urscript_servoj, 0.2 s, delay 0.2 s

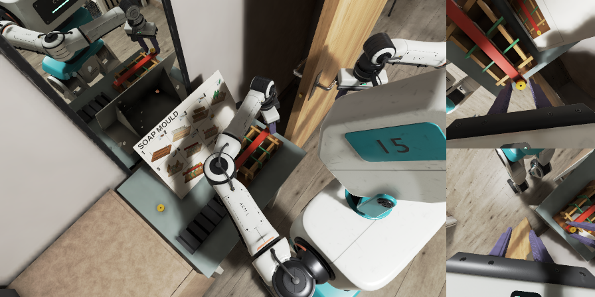R joints 135 71 -103 127 -61 104 -78, 306 -293 1085, 0 0 -100, 69 72 0, 48. L joints 91 -4 -86 64 -83 85 138, 472 -120 952, -7 -20 -98, 94 -34 0, 48. Torso joints 355. Base. Camera 114 339 1856, 39 -25 -89, -62 -78 -5
servoj([2.3493, 1.2393, -1.8059, 2.2130, -1.0615, 1.8219, -1.3663]) # right
rq_move(159) # right
servoj([1.5867, -0.0676, -1.5062, 1.1148, -1.4445, 1.4778, 2.4077]) # left
rq_move(160) # left
set_torso([0.355])
set_base([0.000, 0.000, 0.0000])

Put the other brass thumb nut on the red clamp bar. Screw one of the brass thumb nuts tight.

servoj([2.1899, 1.0223, -1.7964, 2.1126, -1.1382, 1.6780, -1.7376]) # right
rq_move(179) # right
servoj([1.6539, 0.0790, -1.4728, 1.2838, -1.4124, 1.5327, 2.5219]) # left
set_base([0.000, 0.000, 0.0001])
